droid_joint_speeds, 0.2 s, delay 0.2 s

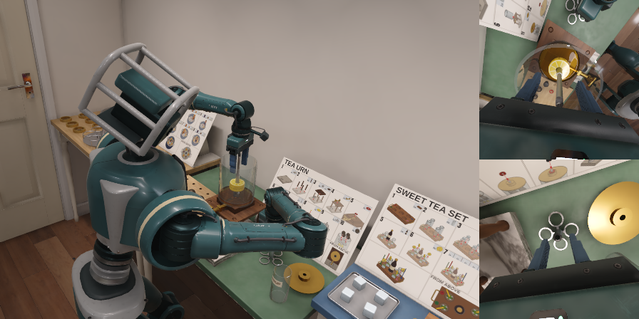R joints 84 23 -102 93 76 -72 61, 481 -54 77, 14 4 -99, 21 -98 -1, 40. L joints 113 37 -95 104 -71 94 5, 423 131 311, 1 0 -100, -89 -46 0, 68. Torso joints 357. Base. Camera -192 -808 907, 49 74 -45, 85 -52 7

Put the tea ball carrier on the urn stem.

[0.00, -0.01, 0.00, 0.00, 0.00, -0.01, 0.00, 0.64, 0.19, 0.34, 0.15, 0.14, 0.17, 0.28, -0.18, 0.38, 0.000, 0.000, 0.000, 0.00]
